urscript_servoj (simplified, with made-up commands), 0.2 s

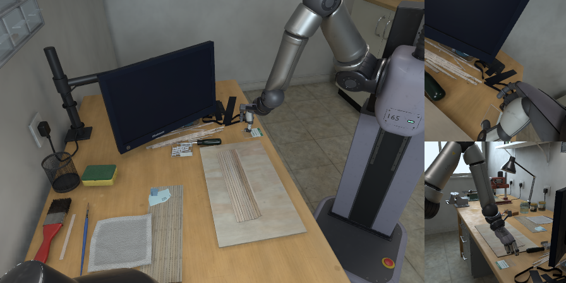R joints 154 18 -41 136 85 32 7, 233 -460 41, 21 -21 -96, -70 -71 0, 33, tips 13 8 92, 13 70 92, 5 36 62, -8 34 55. Torso joints 646. Camera 1024 -15 648, -65 -48 -59, -57 82 -4
servoj([2.6822, 0.3068, -0.7228, 2.3735, 1.4915, 0.5639, 0.1307])
rq_move(152)
set_thumb([0.013, 0.008, 0.092])
set_index([0.013, 0.070, 0.092])
set_middle([0.005, 0.036, 0.062])
set_ring([-0.008, 0.034, 0.055])
set_torso([0.646])

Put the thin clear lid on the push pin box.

servoj([2.6620, 0.3444, -0.7334, 2.4956, 1.2363, 0.6007, 0.4079])
rq_move(151)
set_thumb([0.013, 0.007, 0.093])
set_index([0.013, 0.071, 0.092])
set_middle([0.005, 0.037, 0.062])
